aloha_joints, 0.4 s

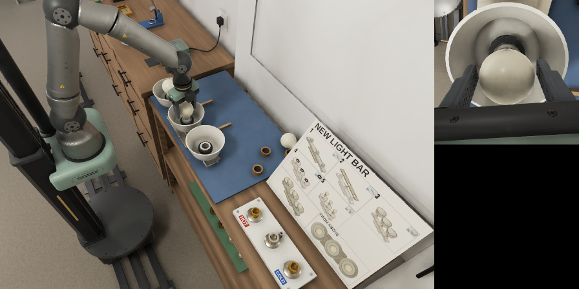R joints -1 13 -16 120 5 48 57, 441 -92 111, 0 0 -100, 96 27 0, 69. Torso joints 475. Base. Camera 147 -887 953, 30 55 -78, 88 -47 1
[-0.025, 0.225, -0.278, 2.089, 0.081, 0.836, 1.000, 0.63, 0.475, 0.000, 0.000, 0.000]

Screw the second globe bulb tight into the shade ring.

[0.092, 0.219, -0.148, 2.090, 0.043, 0.833, 0.159, 0.63, 0.475, 0.000, 0.000, 0.000]
